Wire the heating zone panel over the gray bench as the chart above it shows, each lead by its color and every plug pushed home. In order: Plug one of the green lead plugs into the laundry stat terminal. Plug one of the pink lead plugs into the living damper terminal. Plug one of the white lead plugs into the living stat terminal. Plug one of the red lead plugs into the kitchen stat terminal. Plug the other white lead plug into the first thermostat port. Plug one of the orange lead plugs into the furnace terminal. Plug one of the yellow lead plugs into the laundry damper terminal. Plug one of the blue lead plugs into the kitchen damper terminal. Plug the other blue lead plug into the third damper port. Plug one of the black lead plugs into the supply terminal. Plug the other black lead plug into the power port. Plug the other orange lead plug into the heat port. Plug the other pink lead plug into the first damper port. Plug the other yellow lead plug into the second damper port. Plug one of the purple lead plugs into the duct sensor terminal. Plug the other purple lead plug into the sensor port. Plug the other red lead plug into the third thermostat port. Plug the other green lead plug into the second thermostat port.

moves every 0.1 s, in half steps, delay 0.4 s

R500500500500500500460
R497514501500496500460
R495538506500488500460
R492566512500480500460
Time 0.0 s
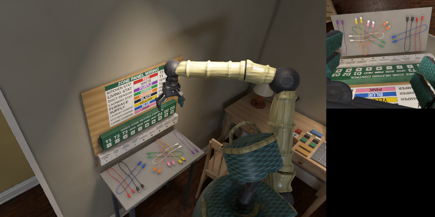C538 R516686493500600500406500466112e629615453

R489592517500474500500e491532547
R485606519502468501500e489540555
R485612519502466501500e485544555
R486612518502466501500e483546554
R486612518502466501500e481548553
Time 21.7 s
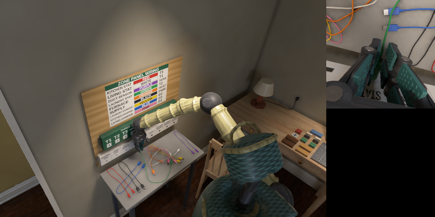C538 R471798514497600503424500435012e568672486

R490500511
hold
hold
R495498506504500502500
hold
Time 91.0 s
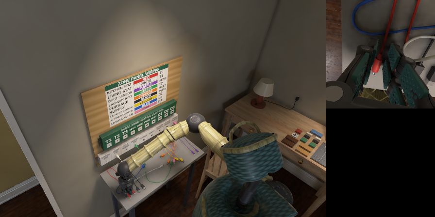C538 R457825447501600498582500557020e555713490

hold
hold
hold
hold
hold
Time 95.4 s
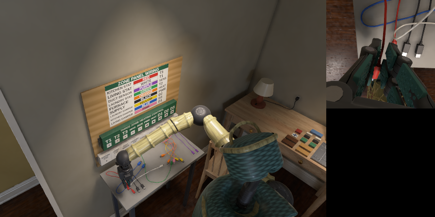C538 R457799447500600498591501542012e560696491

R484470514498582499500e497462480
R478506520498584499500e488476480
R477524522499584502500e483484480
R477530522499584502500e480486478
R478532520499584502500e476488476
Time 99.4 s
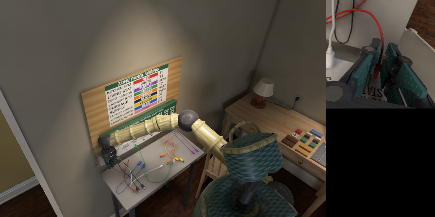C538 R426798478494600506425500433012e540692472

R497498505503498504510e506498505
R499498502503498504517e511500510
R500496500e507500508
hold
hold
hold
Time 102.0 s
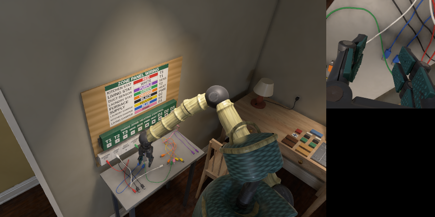C538 R487798487499600505407497538054e572657479

R525558517499532502500
R506546505500518500500
R500524500
R501508498
R500500500502500501500
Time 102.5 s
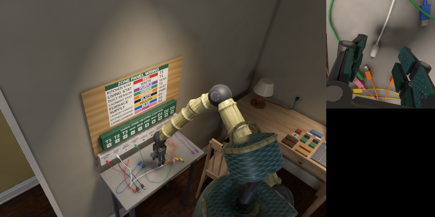C538 R506812500500600502444498583054e576657482

hold
hold
hold
hold
R501510494498496499466
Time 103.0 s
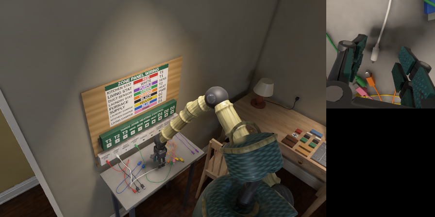C538 R507817500500600502448498586054e572660482

R502520488497492496500
R501522489e497518510
R500520496498498499500e497516510
R502518496e495514506
R501516498500498500500e494512503
R500514500
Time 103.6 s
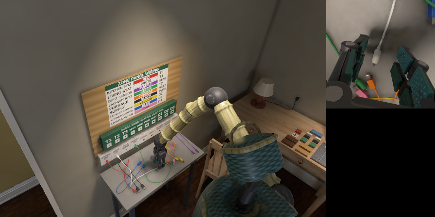C538 R507819499501600501446499584040e572662482

R500514500
R500516500
R500516500
R500512500
hold
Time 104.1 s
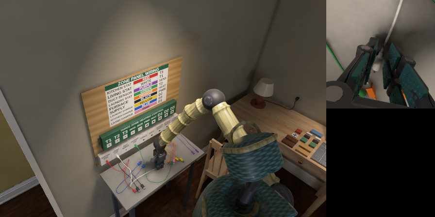C538 R507824498502600501444500583020e570666484

hold
R500502500500500500490
R500502500501500498490
R500502500501500498491
R500502500500500500494
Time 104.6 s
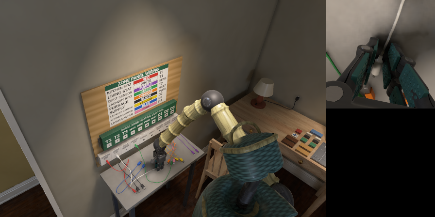C538 R507827498501600501444500583020e569668484

R500502500500500500494
R501502498500500500494
hold
hold
R500476500
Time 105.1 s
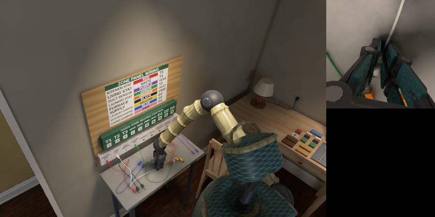C538 R507827498501600501444500583012e569668484

R498448499500498500500e523466494
R497418496500490500500e540450492
R495400493500484500500e550442490
R492388494500478500500e559440490
R488380492498474499500e564444490
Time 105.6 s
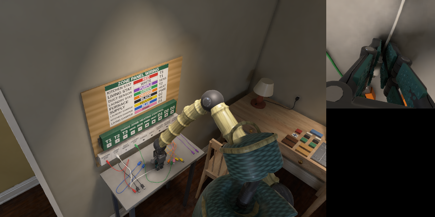C538 R507825498501600501444500583012e570666484

R484378487498468499500e563450492
R475380483498464499500e556458493
R457390475498454499500e537474494
R436404467498444499500e516492499
R417426459498434499500e489510503
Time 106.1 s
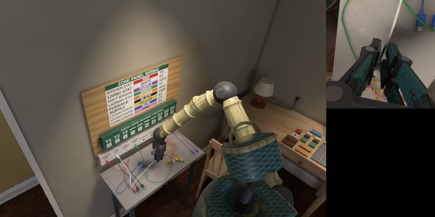C538 R505798497501600501431499573012e583650480

R403444452500428500500e467526508
R395460446499426502500e449536507
R391470446497426501500e436544505
R387476448497426501500e428552501
R384480454499426502500e422556498
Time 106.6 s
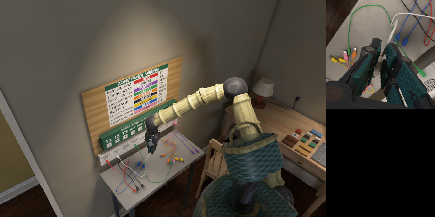C538 R491770489501600501406500533012e590645479

R381490472499432502500e415566494
R384502494500442500500e412574491
R400516515500460500500e422572489
R421520531501476503500e438562490
R447516533501488503500e459546492
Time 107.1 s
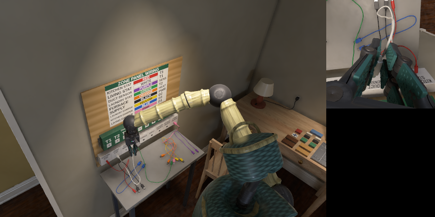C538 R462761475500600500407500464012e573657480

R467510528501494503500e473532495
R483506516
R495504506
hold
hold
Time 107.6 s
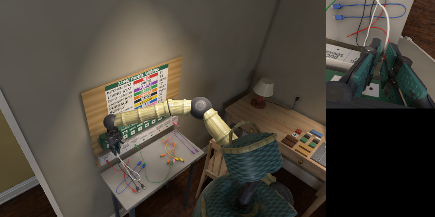C538 R437764479501600499424500435012e553675477

hold
hold
R494500508
R490500515
R488502514
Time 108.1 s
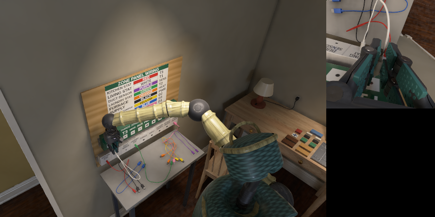C538 R435765481500600499425500434012e552677477

R491502509502500501500
R492498507
R494496508
R494498508
hold
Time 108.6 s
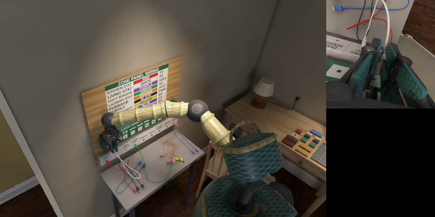C538 R433765483500600499425500434012e550679476

hold
hold
hold
R494498508
R490498511
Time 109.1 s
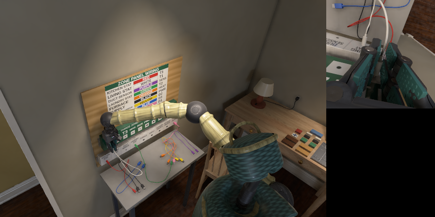C538 R432765485501600499425500434012e549679475

R490498511
hold
R495498506
R495498506
hold
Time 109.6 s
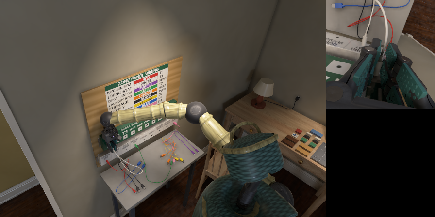C538 R432765485501600499425500434012e548680475

R494498508
hold
hold
hold
hold
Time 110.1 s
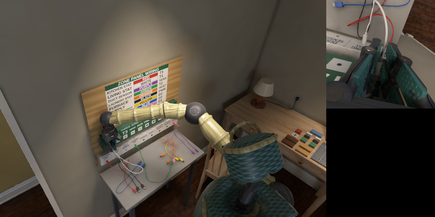C538 R431765486501600499425500434012e547681475

hold
hold
hold
hold
R495498506504500502510
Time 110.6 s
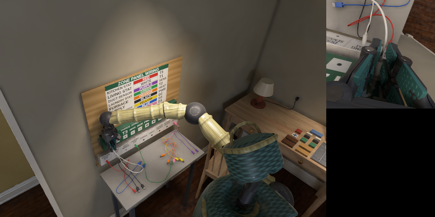C538 R431765486501600499425500434012e547681475

R496498503502500501509
R503500495501500503510
hold
R504498497
hold
R501498498
R507480490
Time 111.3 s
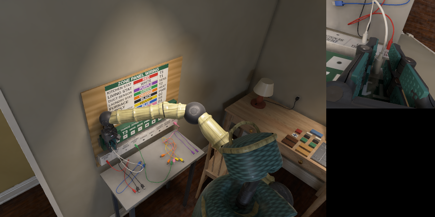C538 R431765486500600500425500434022e548680475

R518464482500500500540
R532460469500500500540
R545472456500502500540e540454510
R565484444498504499540e554446512
R584496433498506499540e564438511
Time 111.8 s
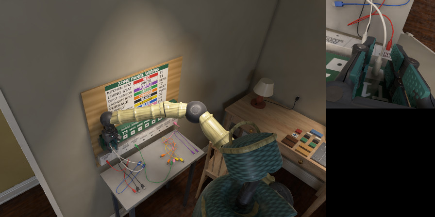C538 R432763485500600500425500434028e549678475

R597506431500510500529e569440511
R603518436500512500500e567448510
R605530449498516499500e563454508
R606540456498518499500e560460506
R606546460498518499500e555464504
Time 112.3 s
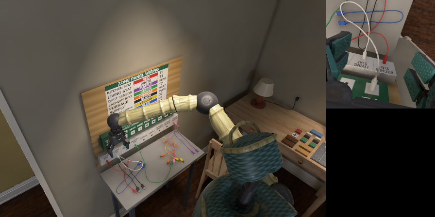C538 R447757472499600500423500436106e562663477

R605550462499518497500e547468500
R600558468499520497500e537474499
R590572475498522499500e522484498
R565588491498520499500e496502500
R541602508498518499500e471524503
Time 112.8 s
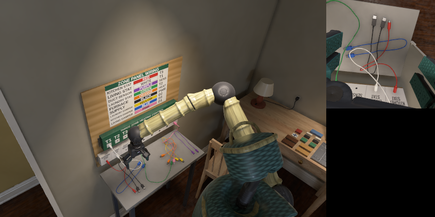C538 R475766458498600501414499448112e579650478

R508594529500516500500e460540511
R480574546501512498500e463548519
R462546557501508498500e474550525
R453522559
R458508550
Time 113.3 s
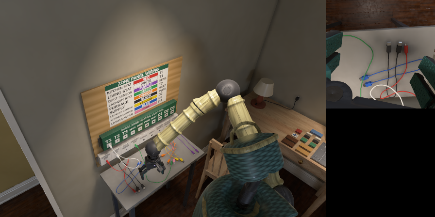C538 R496787454499600500406499466112e581648478

R467504537
R481502519
R495500506
hold
hold
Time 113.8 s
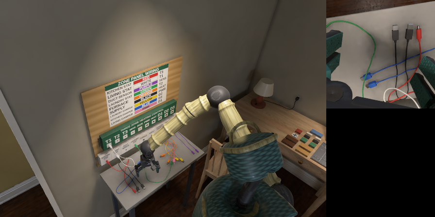C538 R487799468500600500404500472112e575660483

hold
R517498515500498500500
R534494534500494500500e543500522
R556488554499490502500e568498533
R571486566500488500500e583498536
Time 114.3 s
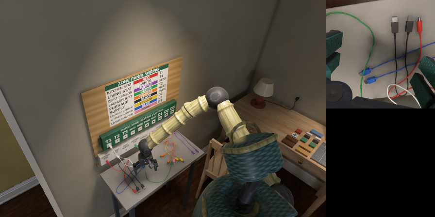C538 R485799470499600501404500472112e574662483

R578484575500486500500e590498535
R580486575498486499500e593502534
R580484575500486500500e593502530
R580486575501484498500e593504526
R579486577501484498500e591506520
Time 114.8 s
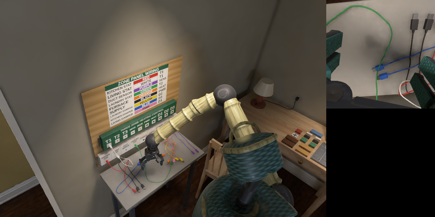C538 R496797481499600501406499465112e587661489

R579486577501486498500e592508518
R581484578501486498500e592508514
R582484576499486497500e588510509
R580486575499486497500e586514508
R577492574500486500500e579516507
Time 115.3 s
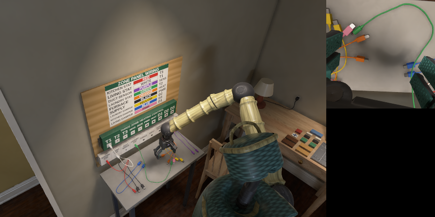C538 R518793502499600500412499452112e613662497

R563516560500486500500e556524509
R547538545501488498500e532532512
R523544525501492498500e507528513
R507540508e494520511
R500522500
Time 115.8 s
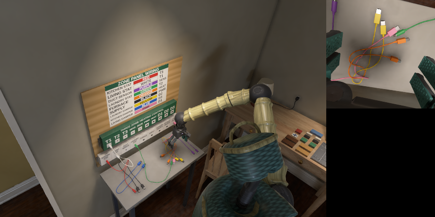C538 R540789523499600500420499440112e638665500

R498506499
hold
hold
hold
hold
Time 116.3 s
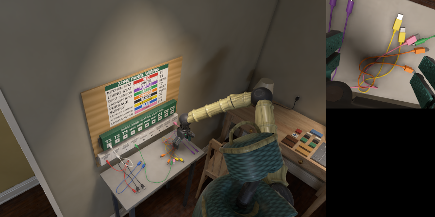C538 R546799529499600500424499435112e642672503

R498498499
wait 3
R488502498502482501460
R472506497502460501460
R457510496504440502460e482528513
R447512497503428504460e482538518
R444510496502420505500e482542518
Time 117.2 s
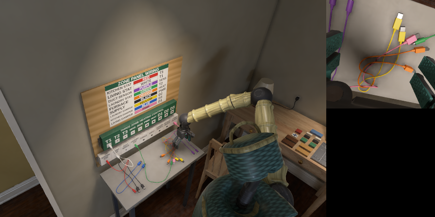C538 R546799529499600500425499434112e641672503

R441512496502416505500e480544517
R440514494502416505500e477550518
R442516495501418507500
R450534497499424506500
R461550498499436506500e474560516
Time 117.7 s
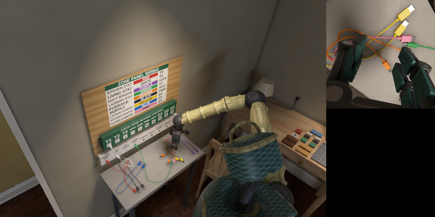C538 R533802529496600500480500402054e636680507

R477556497500458504500e482554513
R494546499501478503500e491538509
R500524500
R501508498
hold
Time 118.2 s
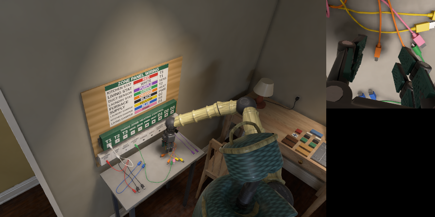C538 R519811528492600495547500412054e629694511

hold
R497502496512500502465
R497508489525500504500
R495510484531500505500e479458489
R493510483533500506500e472460488
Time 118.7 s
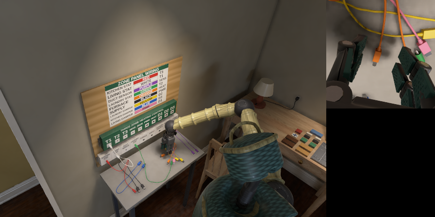C538 R519816527491600495552500415054e628699513

R495514488524500506500e475474492
R498516495512500504500
R501512498
hold
hold
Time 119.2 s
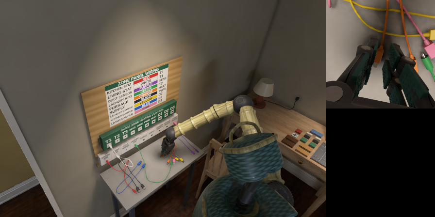C538 R518818524487597519552523418019e623691510

R498498499
hold
R500504500503500499500
R500508500
R498508499
R500508500
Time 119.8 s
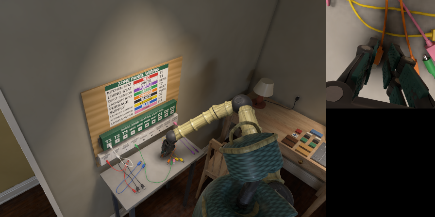C538 R518820524486597521551526418019e621690510

R502508501
R500508500
R500508500
R501506498
R501504498
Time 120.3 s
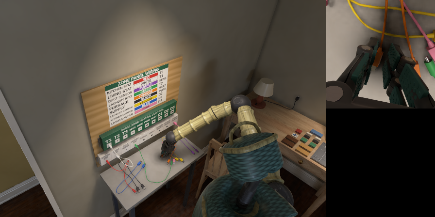C538 R518822524486596522551526418019e619691510

R500504500
R500500500
hold
hold
hold
hold
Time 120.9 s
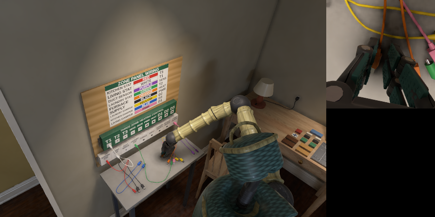C538 R518824524486596523551526418020e619692510

hold
R498500499
R496500503
R494500508
R493504510
R492506512496500498500
R490510515482500491500
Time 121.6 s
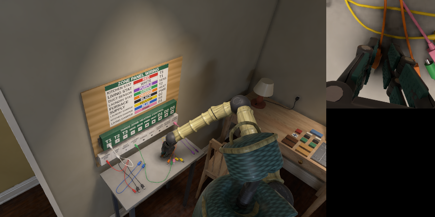C538 R518824524486596522551526418019e619692510

R488514519467500485500e490552511
R490510515466498487500e496556512
R495506509476498490500e498542508
R499500502489500494500e494520503
R499500497496500498500
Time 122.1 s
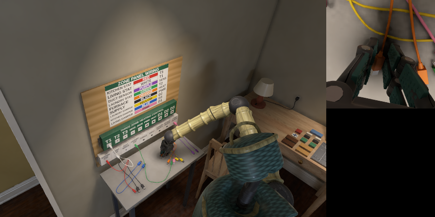C538 R516825527489598517552520417020e617695511

R498500499
hold
hold
R500498500
hold
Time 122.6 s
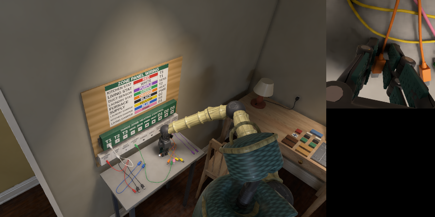C538 R514826529497600498554500416020e616704512

R502498501
hold
hold
hold
R499500502500500500503
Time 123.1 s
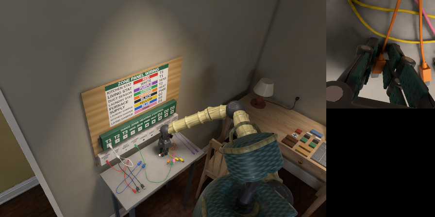C538 R514826529497600498554500416020e616704512

R499502502
R501502503
R504500505
R508500506
R510500507
R510500507
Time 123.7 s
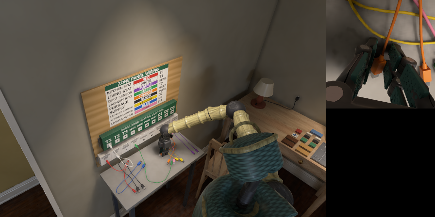C538 R515826530497600498554500416023e616704513

R508500506
hold
R502500501
hold
hold
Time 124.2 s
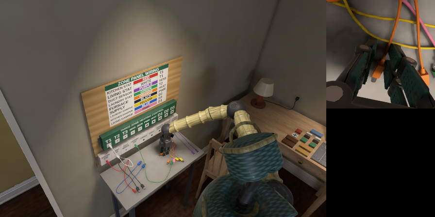C538 R517826531497600498554500416023e618704513

hold
hold
hold
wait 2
R500492500
R500484500
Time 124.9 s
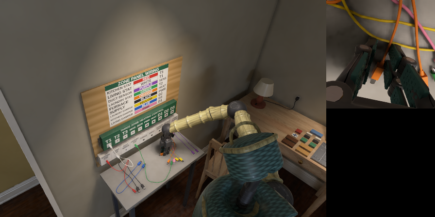C538 R517826532497600498554500416023e618704513

R499474497
R499472497
R500482500
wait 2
R499496502492506494497e492514503
R498492504482512486500
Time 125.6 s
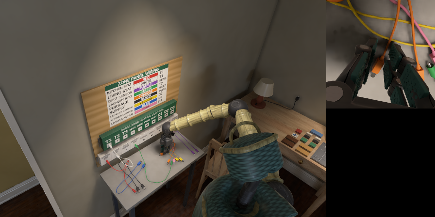C538 R517822532497600499554500416023e619700512

R499490506475514483500
R498490504473514482500
R499498502481512485500
R499508502488506492500
R500510500
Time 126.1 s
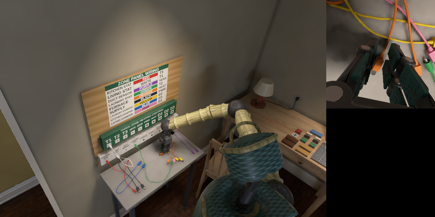C538 R517820532502600492550492414020e617702512

hold
hold
hold
hold
hold
